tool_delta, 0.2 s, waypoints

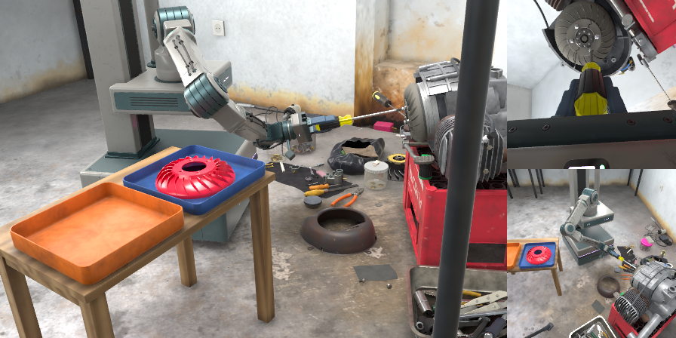R 212 580 1588, 98 -19 -11, 22 77 60, 31. Base. Camera 952, -2 42 91, 100 6 0

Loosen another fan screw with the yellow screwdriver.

R499500505501501499490 B500500500
